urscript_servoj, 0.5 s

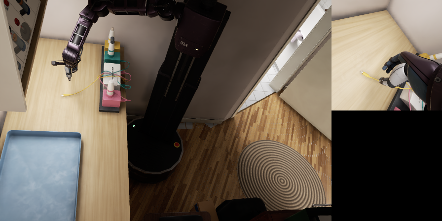R joints 41 76 -81 75 -104 68 -29, 307 -521 137, 22 17 -96, -80 -54 -28, 20, tips 12 23 105, 20 56 105, 5 56 105, -9 34 55, -18 33 50. Torso joints 919. Base. Camera 1213 37 1290, -64 -2 -77, -32 92 24
servoj([0.7210, 1.3251, -1.4198, 1.3176, -1.8071, 1.1892, -0.5085])
rq_move(192)
set_thumb([0.012, 0.023, 0.105])
set_index([0.020, 0.056, 0.105])
set_middle([0.005, 0.056, 0.105])
set_ring([-0.009, 0.034, 0.055])
set_little([-0.018, 0.033, 0.050])
set_torso([0.919])
set_base([0.000, 0.000, 0.0000])

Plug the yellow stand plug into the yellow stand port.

servoj([0.8432, 1.0313, -1.6266, 1.0016, -1.9606, 1.3286, -0.4315])
set_thumb([0.013, 0.023, 0.105])
set_base([0.000, 0.000, -0.0001])
